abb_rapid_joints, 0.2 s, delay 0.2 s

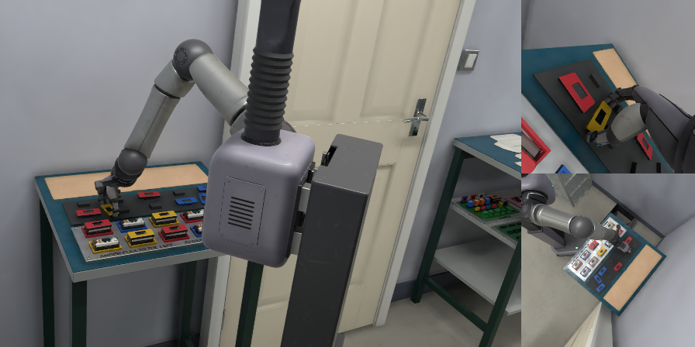R joints 121 28 2 104 43 32 -37, 505 -309 867, 0 0 -100, 80 -60 0, 58, tips 13 3 104, 20 73 105, 5 73 105, -9 34 53. Torso joints 834. Base. Camera -163 882 1626, 21 -89 -41, -95 -28 13
MoveAbsJ [121.0,28.0,2.2,103.7,42.7,31.5,-37.1], vmax, fine, tool0;
g_MoveTo 57.5;
Set_thumb [13.0,3.1,104.4];
Set_index [20.3,73.1,105.2];
Set_middle [5.4,73.5,105.0];
Set_ring [-8.8,34.4,53.4];
Set_torso [833.6];
Set_base [0.0,0.0,0.0];

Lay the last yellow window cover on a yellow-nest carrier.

MoveAbsJ [126.2,21.0,2.3,108.2,60.3,35.7,-36.4], vmax, fine, tool0;
g_MoveTo 53.6;
Set_thumb [12.9,5.9,104.5];
Set_index [20.3,71.2,105.3];
Set_middle [5.4,72.4,105.1];
Set_ring [-8.8,34.4,53.2];
Set_base [0.0,-0.1,0.0];
